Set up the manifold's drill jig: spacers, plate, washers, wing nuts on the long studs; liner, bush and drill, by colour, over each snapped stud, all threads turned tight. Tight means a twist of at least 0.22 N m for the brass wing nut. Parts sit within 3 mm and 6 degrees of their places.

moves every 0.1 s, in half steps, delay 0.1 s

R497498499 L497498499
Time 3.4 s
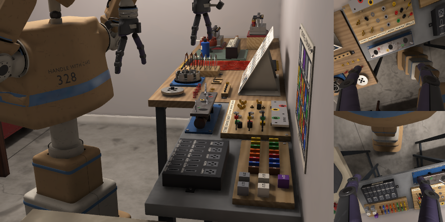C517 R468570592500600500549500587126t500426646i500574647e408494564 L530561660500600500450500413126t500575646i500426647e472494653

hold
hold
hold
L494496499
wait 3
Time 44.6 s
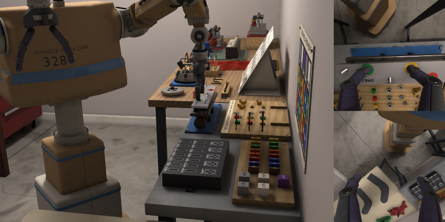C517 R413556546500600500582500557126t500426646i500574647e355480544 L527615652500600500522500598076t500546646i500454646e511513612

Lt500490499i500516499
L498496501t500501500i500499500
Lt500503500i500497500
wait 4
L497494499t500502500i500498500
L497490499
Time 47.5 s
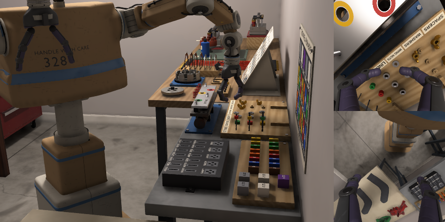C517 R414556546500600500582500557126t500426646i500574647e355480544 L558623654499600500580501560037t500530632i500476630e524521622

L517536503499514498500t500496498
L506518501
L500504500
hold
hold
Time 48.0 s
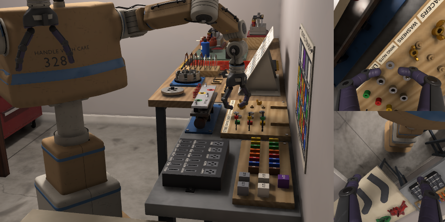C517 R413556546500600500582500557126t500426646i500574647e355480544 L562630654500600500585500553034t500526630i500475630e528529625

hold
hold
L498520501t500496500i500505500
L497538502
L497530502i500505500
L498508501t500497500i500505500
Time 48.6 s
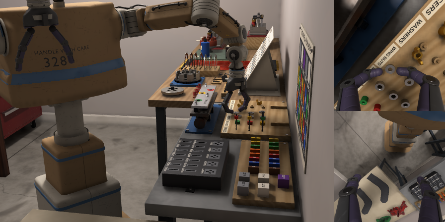C517 R413556546500600500582500557126t500426646i500574647e355480544 L562635654500600500585500553027t500522630i500479630e529532625

Li500505500
Lt500497500i500505500
Lt500497500i500505500
Lt500496500i500505500
Lt500500499i500502499
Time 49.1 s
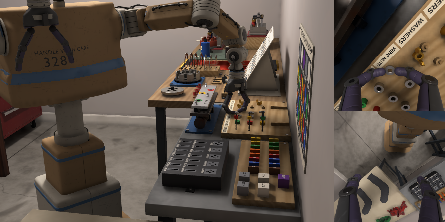C517 R413556546500600500582500557126t500426646i500574647e355480544 L562636654500600500585500553017t500519630i500485630e529533625

Lt500498498i500504497
L497492502
L496482501t500496499i500505498
L489464498
L478448496i500505498
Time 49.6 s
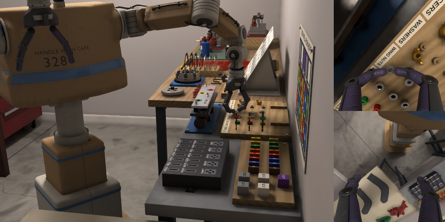C517 R414556546500600500582500557126t500426646i500574647e355480544 L562634654500600500585500553015t500518629i500487630e529532625

L459430494t500496498i500507497
L441422492t500495498i500508497
L427418489t500494497i500509496
L420420487e442434465
L423430487t500492497i500511495
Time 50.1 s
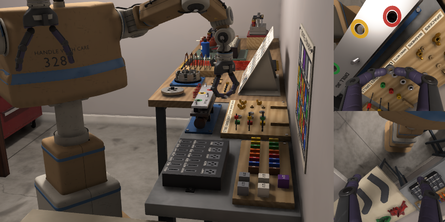C517 R413556546500600500582500557126t500426646i500574647e355480544 L548615652501600500585499553015t500518630i500487630e520519618

L430442490
L441460492t500491496i500513494
L454478493t500491494i500514492
L473492497
Lt500489494i500516491
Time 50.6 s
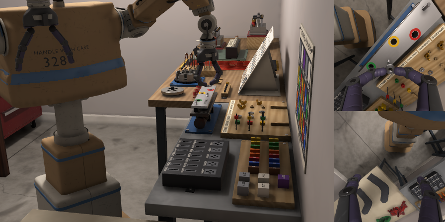C517 R413556546500600500582500557126t500426646i500574647e355480544 L534605650500600500585500553014t500517631i500487631e507508611

hold
hold
L497514502
L496528501
L496528501
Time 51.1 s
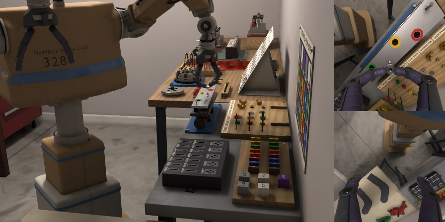C517 R413556546500600500582500557126t500426646i500574647e355480544 L533607650500600500585500553014t500517631i500487631e508509611

L498518501
L498512501
L496510501
L496510501
L498510501
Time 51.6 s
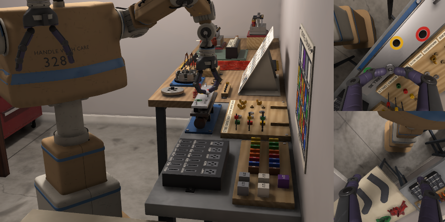C517 R413556546500600500582500557126t500426646i500574647e355480544 L533612650500600500585500553014t500517631i500487631e510513610

L498512501
L498510501
L498506501
hold
hold
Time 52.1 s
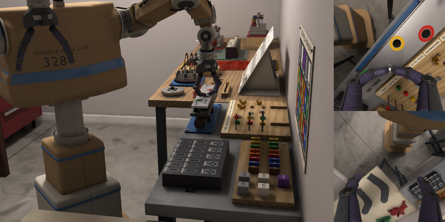C517 R413556546500600500582500557126t500426646i500574647e355480544 L533615650500600500585500553014t500517631i500487631e512516610

hold
L497498499t500492495i500512493
Lt500497499i500505498
L497494502t500501500i500499500
L499488503t500503500i500497500
L514472503500496500500t500506500i500494500
L536462502500492500500t500508500i500488500
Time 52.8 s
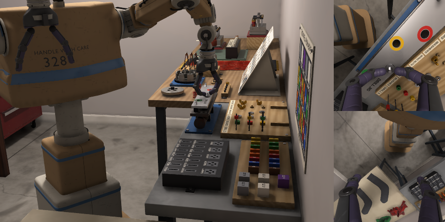C517 R413556546500600500582500557126t500426646i500574647e355480544 L534614650500600500585500553018t500519631i500485631e512515610

L571480504500486500500t500505499i500491499
L603506509502482499500e547512543
L619532510501480497500
L619546510499480498500
L611556509499480498500
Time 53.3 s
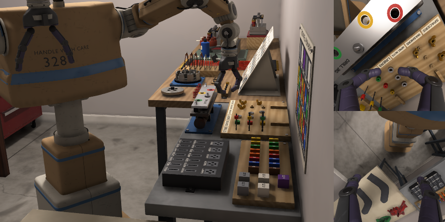C517 R413556546500600500582500557126t500426646i500574647e355480544 L557615651499600500576500565034t500525630i500475630e519515619

L595560507501482497500
L567558505499488496500
L538550503499492496500
L514528503
hold
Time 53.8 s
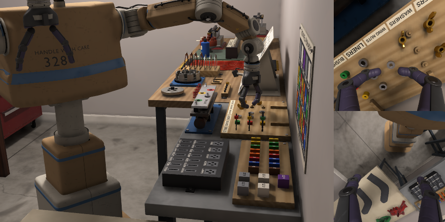C517 R414556546500600500582500557126t500426646i500574647e355480544 L576629652499600501568500573034t500525630i500475630e532529632

L497498499499500498500
hold
hold
Le501490509
hold
L497502502t500494500i500505500e502494511
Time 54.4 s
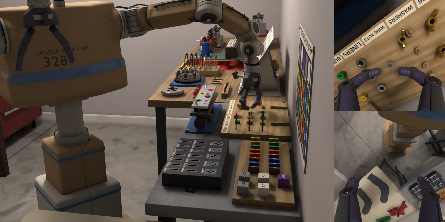C517 R414556546500600500582500557126t500426646i500574647e355480544 L576630652500600500568500573034t500525630i500475630e533529634

L497524502
L498536501i500505500
L498524501t500498500i500505500
L497506499i500505500
Lt500498500i500505500
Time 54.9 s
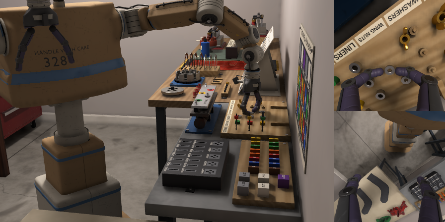C517 R414556546500600500582500557126t500426646i500574647e355480544 L576636652500600500568500573022t500519630i500481630e534532635

Lt500497500i500505500
Lt500496500i500505500
Lt500499499i500503499
Lt500499499i500504498
L497496502t500497498i500506497
L497490502i500505498
L492480498
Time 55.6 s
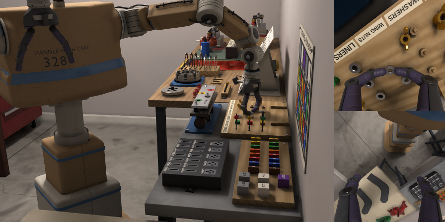C517 R414556546500600500582500557126t500426646i500574647e355480544 L576636652500600500568500573016t500518629i500486630e534532635

L475460488
L452444477t500496499i500506498
L425436465t500495498i500507497
L402436456i500508496
L391442451t500494497i500509495
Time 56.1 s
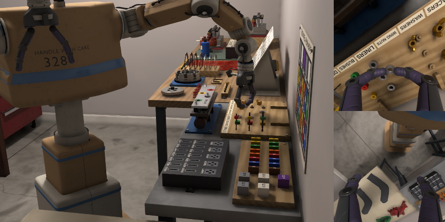C517 R413556546500600500582500557126t500426646i500574647e355480544 L567626648501600500568500573015t500517630i500486631e527522626

L387448449
L386450447t500493496i500511494
L386450447
L390452450t500492496i500513494e396450458
L398456454e400452474
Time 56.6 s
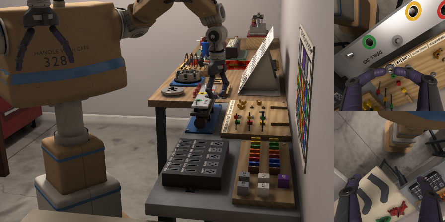C517 R413556546499600500582500557126t500426646i500574647e355480544 L539612635501600500568499573015t500517630i500486630e504508609

L417466465t500490495i500514492e414464484
L442478476t500489494i500515491e442474496
L473488489
hold
L498498501
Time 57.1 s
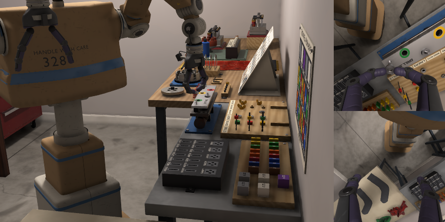C517 R413556546500600500582500557126t500426646i500574647e355480544 L521605627501600500568499573014t500517630i500486631e484499605

L498498501
L498502501
L498516501
L498528501
L498526501
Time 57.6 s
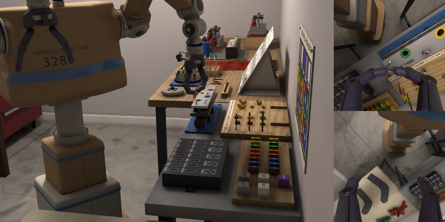C517 R413556546500600500582500557126t500426646i500574647e355480544 L521607627500600500568500573014t500517630i500486631e486500605

L498518501
L498512501
L498510501
L498510501
L498512501
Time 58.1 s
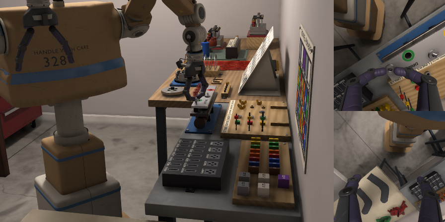C517 R413556546500600500582500557126t500426646i500574647e355480544 L521612627500600500568500573014t500517630i500486631e489504603

L498512501
L497510502
hold
L498500501
L498498501
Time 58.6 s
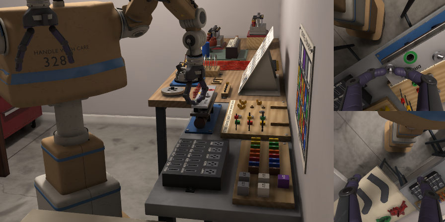C517 R413556546500600500582500557126t500426646i500574647e355480544 L521615627500600500568500573014t500517630i500486631e491507602

hold
Lt500493496i500511494
L498496501t500498499i500503499
L498494501t500502500i500499500
L498492501t500504500i500496500
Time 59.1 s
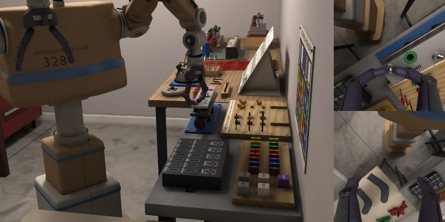C517 R413556546500600500582500557126t500426646i500574647e355480544 L521615627500600500568500573014t500517631i500486631e491506602

L503486505t500507500i500491500
L518470512t500507500i500489500
L541462520
L573474532e554486540
L601494544e585504549
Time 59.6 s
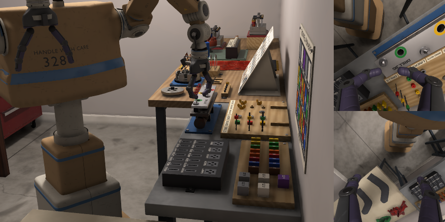C517 R413556546500600500582500557126t500426646i500574647e355480544 L527609629500600500568500573033t500525630i500476631e492503605

L613510551e597524552
L616522551e595536556
L613526551
L613528551t500499500
L612532549
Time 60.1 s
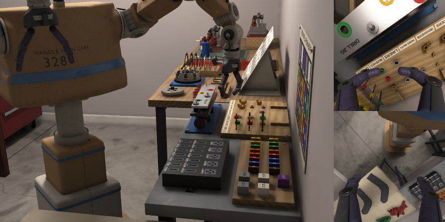C517 R414556546500600500582500557126t500426646i500574647e355480544 L557614642499600500568501573035t500526630i500475631e516509620

L611536548
L601542544
L587546537
L560546524
L536538514
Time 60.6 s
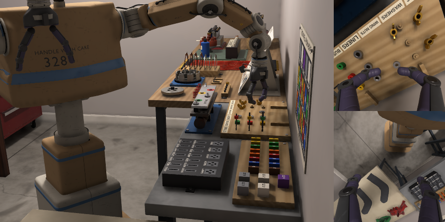C517 R414556546500600500582500557126t500426646i500574647e355480544 L584626653499600500568500573034t500525630i500475631e534525640

L513520505
hold
hold
hold
hold
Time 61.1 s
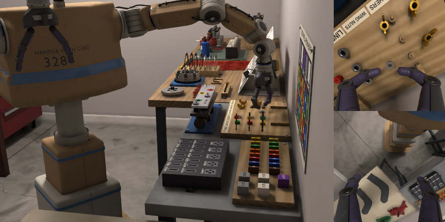C517 R413556546500600500582500557126t500426646i500574647e355480544 L587630654500600500568500573034t500525630i500475631e537532645

hold
L496496498
hold
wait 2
L496520501t500495500i500506500
L497538502
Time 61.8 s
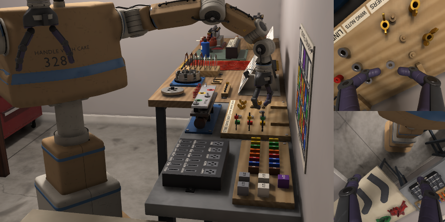C517 R413556546500600500582500557126t500426646i500574647e355480544 L587630654500600500568500573034t500525630i500475631e537532645

L498530504i500506500
L497508502t500498500i500506500
L496498501t500498500i500505500
Lt500498500i500505500
Lt500497500i500505500
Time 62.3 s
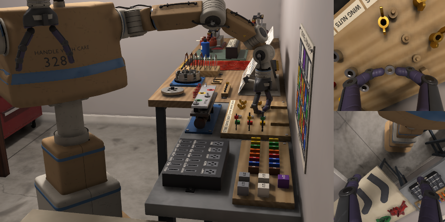C517 R413556546500600500582500557126t500426646i500574647e355480544 L587635654500600500568500573020t500519630i500483631e537536646

Lt500499499i500503499
Lt500498498i500504497
Lt500497498i500506497
L496492501
L492482503
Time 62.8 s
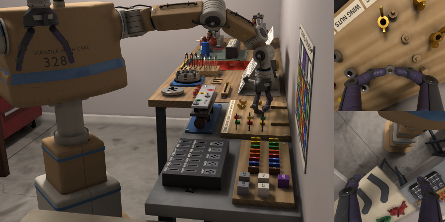C517 R414556546500600500582500557126t500426646i500574647e355480544 L587636654500600500568500573017t500519629i500485630e537536646

L473468514
L452456528t500496498i500505498
L424446545t500495498i500506498
L405442556i500507497
L397440562t500494497i500508496
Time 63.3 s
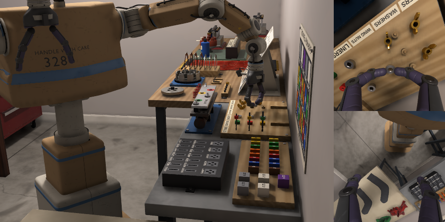C517 R413556546500600500582500557126t500426646i500574647e355480544 L578628660501600500568500573015t500518630i500487630e534526641

L395442565t500493497i500510495
L393444567
L393444567t500492496i500512494
L395446563e484458516
L403452557t500491496i500514493
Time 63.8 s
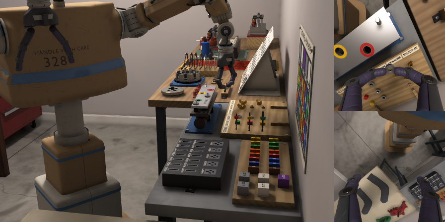C517 R413556546499600500582500557126t500426646i500574647e355480544 L552613677501600500568499573014t500517630i500486631e528513637

L419460548t500491495i500514492
L443470534
L468482520
hold
hold
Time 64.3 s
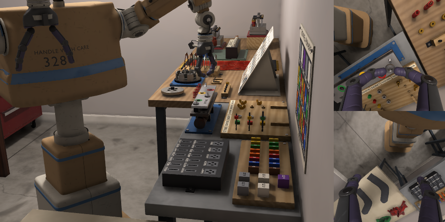C517 R413556546500600500582500557126t500426646i500574647e355480544 L535605687501600500568499573014t500517630i500487631e526506642

hold
hold
hold
L497514502
L498528501
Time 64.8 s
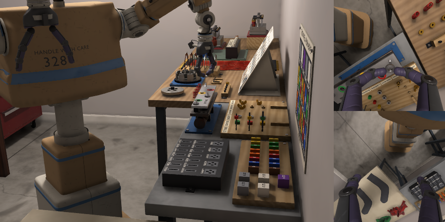C517 R413556546500600500582500557126t500426646i500574647e355480544 L535605688500600500568500573014t500517630i500487631e526506642

L498526501
L497516499
L496512501
L496510501
L497510499
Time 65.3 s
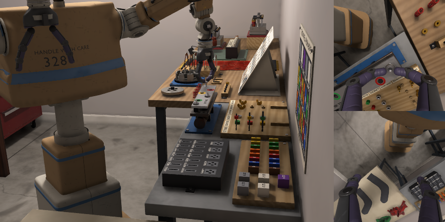C517 R413556546500600500582500557126t500426646i500574647e355480544 L535611688500600500568500573014t500517630i500487631e529510643

L497512499
L498512501
L497510502
L496504501
L497500499
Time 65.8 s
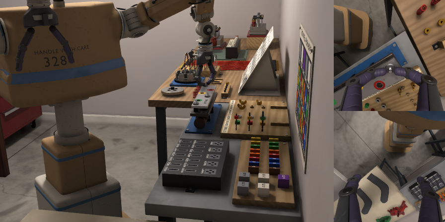C517 R414556546500600500582500557126t500426646i500574647e355480544 L535615688500600500568500573014t500517630i500487631e530513644

hold
hold
Lt500492496i500511494
L498496501t500497499i500504498
L496492501t500501500i500499500
L496486501t500504500i500497500
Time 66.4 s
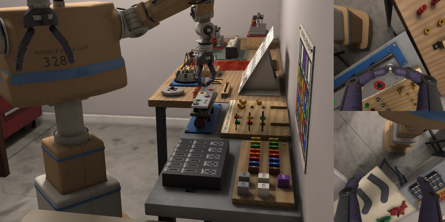C517 R413556546500600500582500557126t500426646i500574647e355480544 L535615688500600500568500573014t500517631i500487631e530513644

L497470499t500506500i500494500
L498454501t500506500i500491500
L497442502
L497440499
L497462499
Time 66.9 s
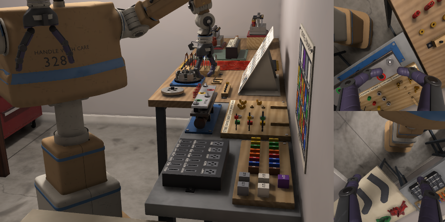C517 R413556546500600500582500557126t500426646i500574647e355480544 L535605688500600500568500573030t500524631i500478631e527507642

Lt500499500
hold
hold
hold
L496496501t500506506i500494506
Lt500521514i500478514
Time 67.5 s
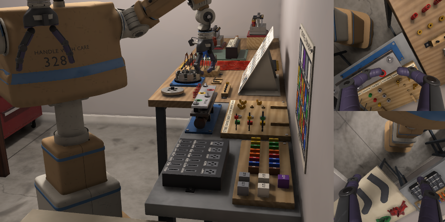C517 R414556546500600500582500557126t500426646i500574647e355480544 L535602688500600500568500573030t500523631i500477631e525505641

Lt500535516i500461516
Lt500539509i500458509
Lt500528501
Lt500516498i500487498
hold
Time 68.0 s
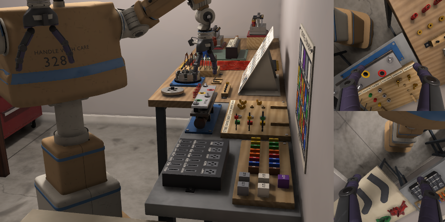C517 R413556546500600500582500557126t500426646i500574647e355480544 L535602688500600500568500573122t500568648i500430648e525505641

hold
L504498499500502500500t500495500i500505500
L513500498t500487500i500512500
L516500499500504500500t500488500i500512500
L516500499t500490500i500511500
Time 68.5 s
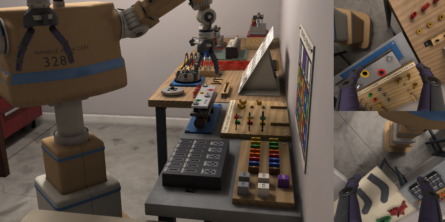C517 R413556546500600500582500557126t500426646i500574647e355480544 L536602687500600500569500573119t500568646i500433647e525505641

L514500500499504498500t500494500i500511500
L514500500t500495500i500511500
L519500499500504500500t500495500i500511500
L520500498500504500500t500493500i500511500
L525500497500504500500t500492500i500511500
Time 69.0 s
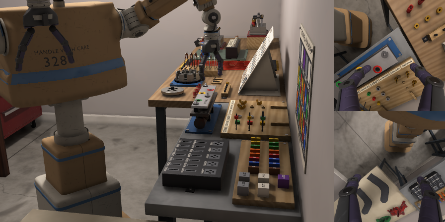C517 R413556546500600500582500557126t500426646i500574647e355480544 L542603687500600500571500570089t500556646i500450647e526506642

L528502498500506500500t500492500i500511500
L530502498500506500500t500492500i500512500
L529502497499506498500t500492500i500512500
L529502497499506498500t500492500i500512500
L529502497501506497500t500489500i500507500
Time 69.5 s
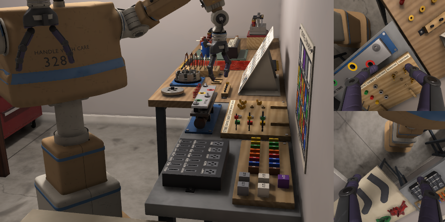C517 R414556546500600500582500557126t500426646i500574647e355480544 L549604686499600500574501567059t500543647i500467647e528508643

L530504498501506497500t500488500i500506500
L529506497500506500500t500488500i500504500
L529508497500506500500t500498499i500505499
L528508498500506500500t500494498i500512497
L528510498499506498500t500496499i500504499
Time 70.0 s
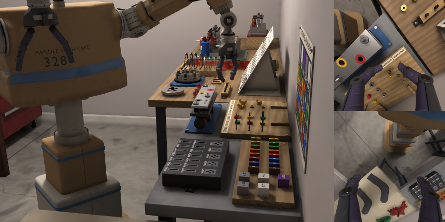C517 R413556546500600500582500557126t500426646i500574647e355480544 L558607685499600500578501563034t500528646i500477647e530510646

L528510498501506497500t500490498i500509497
L528510498501506497500t500498501i500494501
L526512499500504500500
L522516500500504500500i500493502
L516520499500504500500
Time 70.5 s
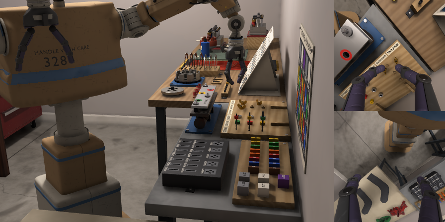C517 R413556546500600500582500557126t500426646i500574647e355480544 L566610684500600500581500559025t500522646i500481646e532514649

L513522498501504497500
L513522498501504497500
L513522498500504500500
L513522498500504500500
L510520500
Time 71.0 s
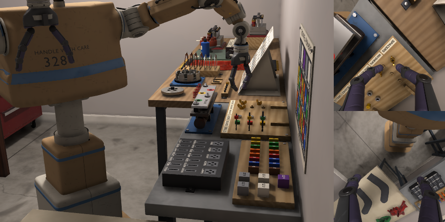C517 R413556546500600500582500557126t500426646i500574647e355480544 L571617684500600500583500556028t500523646i500478646e534519651

L506516501499502498500
L500514500499502498500
L498512501
L500512500
L500512500500502500500
